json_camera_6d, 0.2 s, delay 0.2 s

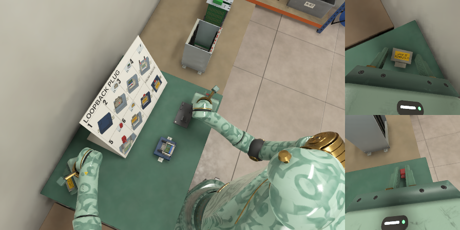R 168 -99 1178, 23 -40 89, 93 36 -7, 15. L -410 270 985, -58 53 61, -48 -83 27, 72. Base. Camera 1075, 9 -37 -93
{"right": {"position": [0.168, -0.099, 1.178], "rotation": [0.292, -0.840, -0.457, 0.929, 0.363, -0.075], "gripper": 0.015}, "left": {"position": [-0.410, 0.270, 0.985], "rotation": [-0.659, 0.133, -0.741, -0.478, -0.834, 0.275], "gripper": 0.072}, "base": [0.000, 0.000, 0.000]}

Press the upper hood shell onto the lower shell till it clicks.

{"right": {"position": [0.136, -0.076, 1.124], "rotation": [0.122, -0.882, -0.456, 0.992, 0.123, 0.028], "gripper": 0.009}, "left": {"position": [-0.412, 0.274, 0.994], "rotation": [-0.660, 0.128, -0.741, -0.474, -0.835, 0.278], "gripper": 0.072}, "base": [0.000, 0.000, 0.000]}
